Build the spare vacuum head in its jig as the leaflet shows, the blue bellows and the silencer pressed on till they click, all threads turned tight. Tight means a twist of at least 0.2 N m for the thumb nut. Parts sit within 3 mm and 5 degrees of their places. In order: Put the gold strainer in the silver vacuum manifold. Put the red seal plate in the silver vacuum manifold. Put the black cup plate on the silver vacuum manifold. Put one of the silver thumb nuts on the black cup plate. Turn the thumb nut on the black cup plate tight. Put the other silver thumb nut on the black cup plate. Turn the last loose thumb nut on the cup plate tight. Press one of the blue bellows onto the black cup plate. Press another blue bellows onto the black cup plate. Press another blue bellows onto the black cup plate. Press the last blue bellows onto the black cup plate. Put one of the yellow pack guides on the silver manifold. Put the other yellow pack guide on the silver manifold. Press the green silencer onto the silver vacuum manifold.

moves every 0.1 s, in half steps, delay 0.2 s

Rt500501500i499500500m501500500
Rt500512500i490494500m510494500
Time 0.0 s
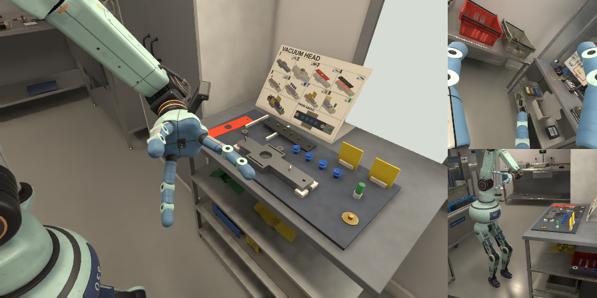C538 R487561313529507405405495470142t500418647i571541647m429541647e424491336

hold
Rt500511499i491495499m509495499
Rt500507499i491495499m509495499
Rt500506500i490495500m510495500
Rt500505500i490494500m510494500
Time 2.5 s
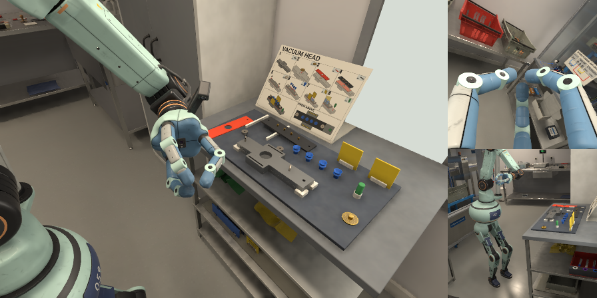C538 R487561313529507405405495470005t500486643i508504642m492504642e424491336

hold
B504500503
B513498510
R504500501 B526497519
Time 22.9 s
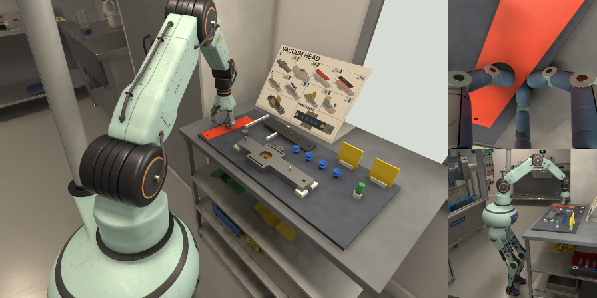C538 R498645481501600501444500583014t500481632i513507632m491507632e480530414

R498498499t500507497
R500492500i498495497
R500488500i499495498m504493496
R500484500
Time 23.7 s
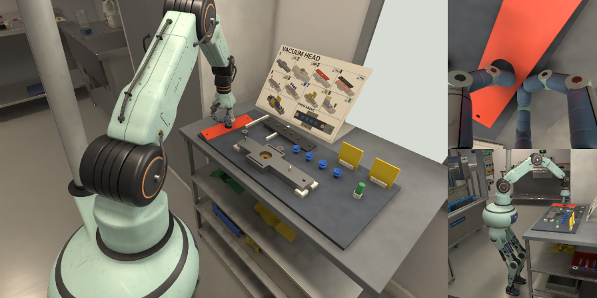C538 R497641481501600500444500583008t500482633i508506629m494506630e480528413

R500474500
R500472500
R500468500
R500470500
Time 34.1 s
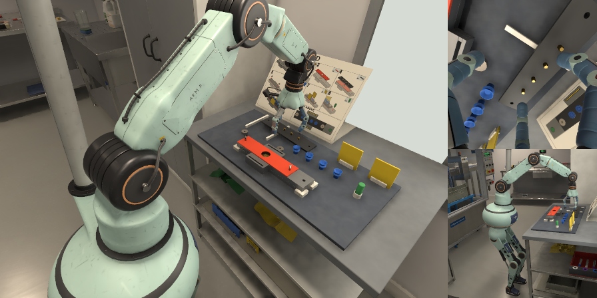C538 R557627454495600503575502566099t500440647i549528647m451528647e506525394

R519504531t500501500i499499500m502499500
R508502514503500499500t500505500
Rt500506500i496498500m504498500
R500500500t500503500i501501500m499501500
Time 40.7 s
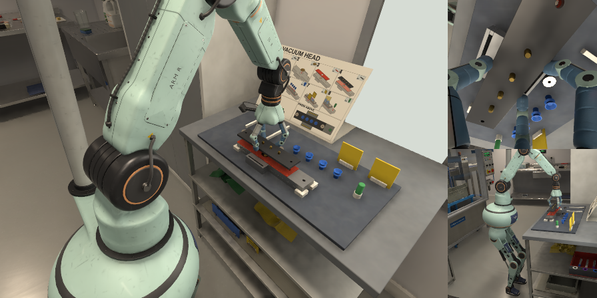C538 R534627425501600498577501563066t500450646i532519646m468519646e492504380

R502508501
R502508501500500500500
R500504500
hold
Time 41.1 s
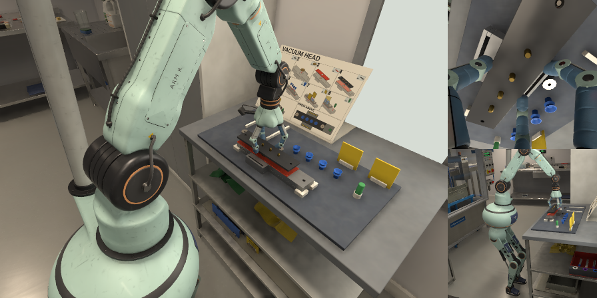C538 R534629425502600499577499564066t500450646i532519646m468519646e493505381

hold
R500504500
R500510500499500502500
R500510500
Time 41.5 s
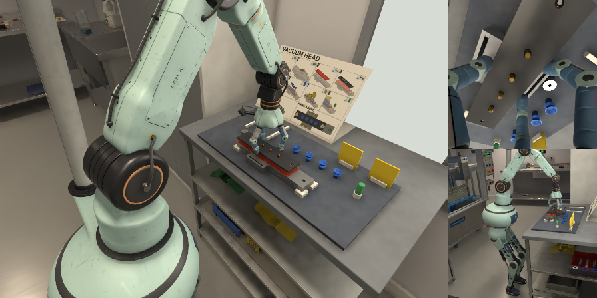C538 R534630426502600499577499564066t500450646i532519646m468519646e493505381

R500508500
R500508500
R500508500497500501500
hold
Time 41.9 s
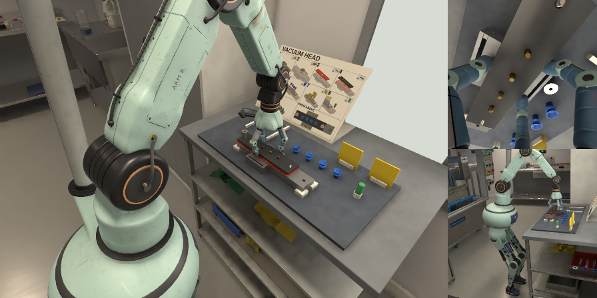C538 R534632426501600498577500564066t500450646i532519646m468519646e494506382

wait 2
R500500500t500511499i497494499m502495499
Rt500504500i499497500m500498500
Rt500499500i501500500m499500500
Rt500497500i503501500m497501500
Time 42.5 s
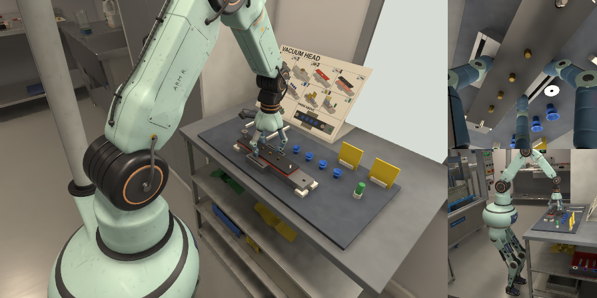C538 R534633426501600497577501564067t500450646i532520646m468519646e494507383

Rt500495500i505502500m495502500
Rt500494500i514507500m486507500
Rt500496500i512506500m488506500
Rt500502500i508504500m492504500
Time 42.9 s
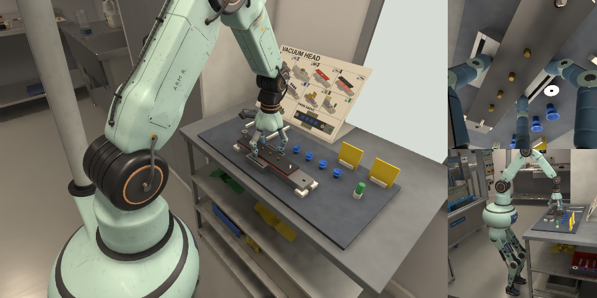C538 R534633426501600497577501564075t500446647i535521646m465521646e495507383

Rt500505500m498501500
R500494500t500505500
R500488500
R500480500
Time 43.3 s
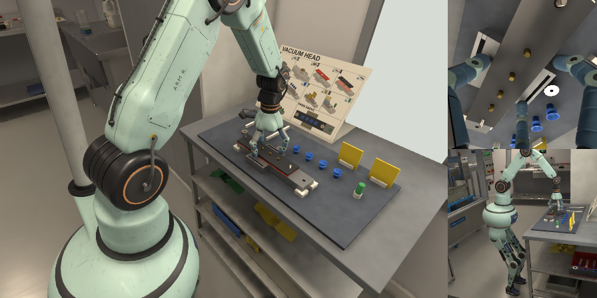C538 R534633426501600497577501564088t500446647i545526647m455526646e494507383

R499474502t500506500i495497500m505497500
R495474509502496501500t500512500i490494500m511494500
R490476522502488501500t500512500i490494500
R482480547499462502500t500512500i490494500m510494500
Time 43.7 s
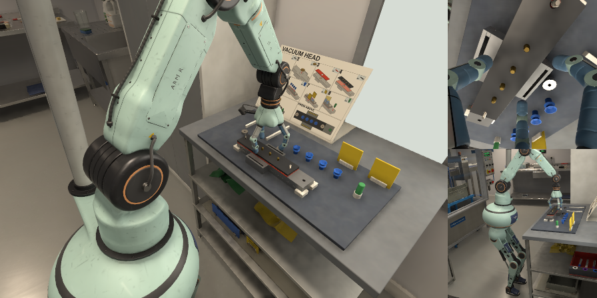C538 R534629426501600497577501564082t500451647i543525647m457524646e493505381

R473486568499436502500t500512500i490494500m510494500
R470494568502424501500t500512500i490494500m510494500
R473500563503420502500t500507500i490494500m510495500
R476502558501418503500t500504499i495497499m505498499
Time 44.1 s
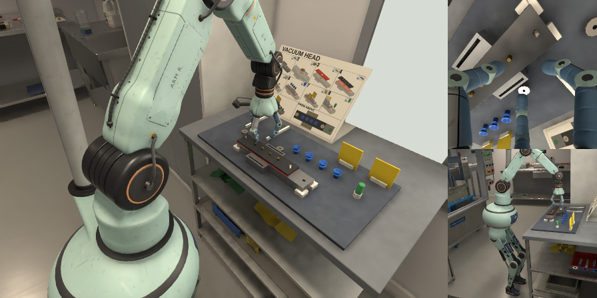C538 R529625437501600498551502586053t500467647i530518647m470517647e490506384

R476504558502420501500t500503500i497498500m503498500
R475508560503420502500t500503499i497498499m503498499
R474510559502422501500t500506498i493496497m507496497
R475512560502428501500t500501500i498499500m502499500
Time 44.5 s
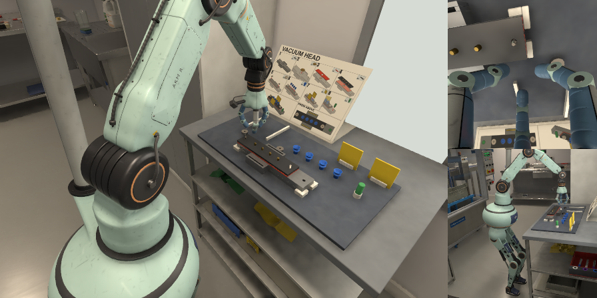C538 R524625450501600499492501600038t500473646i524514646m477513646e489509390

R477516556502440501500t500504499i495497498m505497498
R483514539503462499500t500499501i501500501m499501501
R492510518503484499500t500498501i502501501m497502501
R497506505m496502502
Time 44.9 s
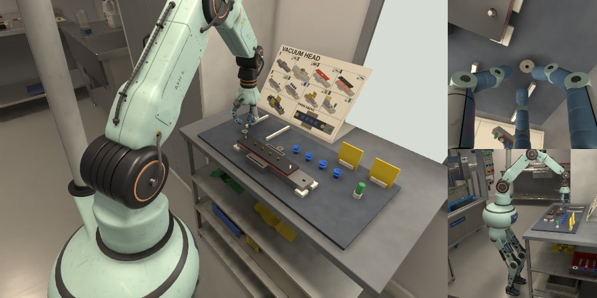C538 R519628462500600500446500584028t500477645i519511645m481511645e488515398

R500502500500498500500
hold
hold
R500512500
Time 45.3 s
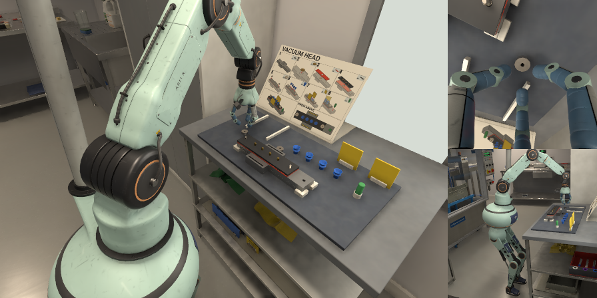C538 R518629464500600500442500581034t500475646i521512646m478513646e488516400

R498526499
R498536499500502500500
R499538497
R501534498
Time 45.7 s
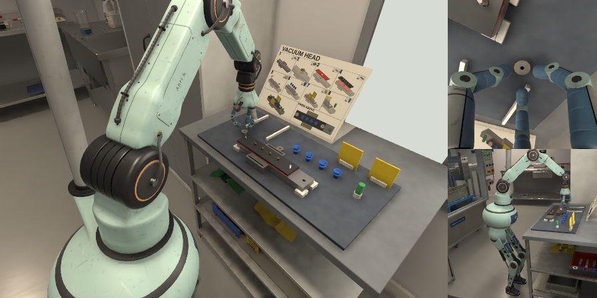C538 R518632463500600500442500581034t500475646i521512646m478513646e488517400

R500526500
R500518500
R500510500
R500504500
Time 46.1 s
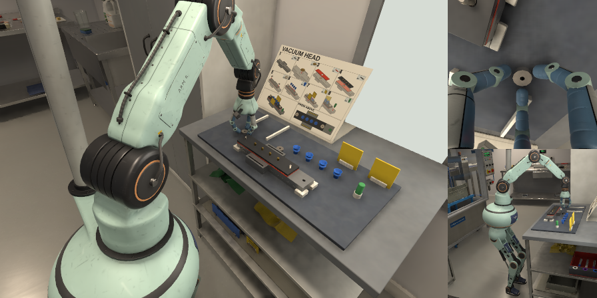C538 R518640463500600500442500582034t500475646i521512646m478513646e489521403

hold
Rt500505500i497498500m504498500
hold
Rt500505500i497498500m504498500
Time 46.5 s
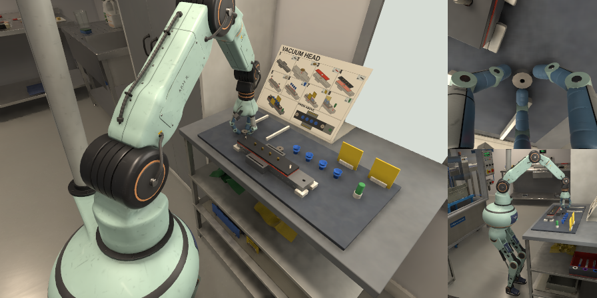C538 R518641463500600500442500582034t500475646i521512646m478513647e490522403

Rt500505500i497498500m504498500
Rt500505500i497498500m504498500
Rt500502500i497498500m504497500
Rt500503499i497498499m504497498
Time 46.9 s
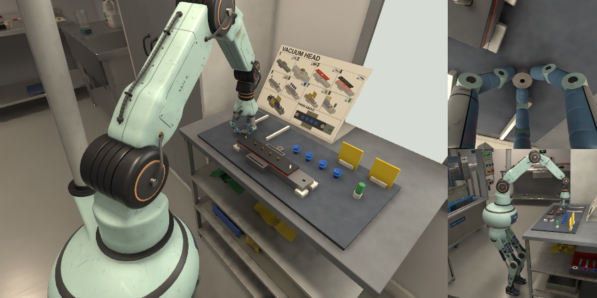C538 R518640463500600500442500582025t500480647i518510646m482511647e490522403

Rt500510495i488493494m513492493
Rt500517491i480489488m521488487
Rt500519490i478488486m522487486
Rt500518491i479488487
Rt500517491
